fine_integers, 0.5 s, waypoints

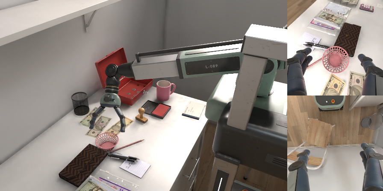R 630 60 320, 0 0 -100, 0 100 0, 126, tips 0 -75 146, 12 74 147, -12 74 147. L -245 671 108, -63 -23 -74, -35 94 0, 120, tips 0 69 146, 12 -68 146, -12 -68 146. Camera -872 141 815, 72 40 -56, 49 -87 0
63003,6039,32035,2,31412,-25,12610,0,-7487,14559,1152,7361,14675,-1151,7361,14675,-24525,67059,10795,4218,-23758,1670,11984,0,6913,14552,1151,-6782,14635,-1151,-6781,14635

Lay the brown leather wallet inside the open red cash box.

63012,6048,32029,1,31417,-10,12610,0,-7487,14560,1151,7360,14675,-1152,7360,14675,-25374,66845,6485,4219,-23755,1669,10238,0,6116,14670,1151,-6126,14749,-1152,-6125,14750
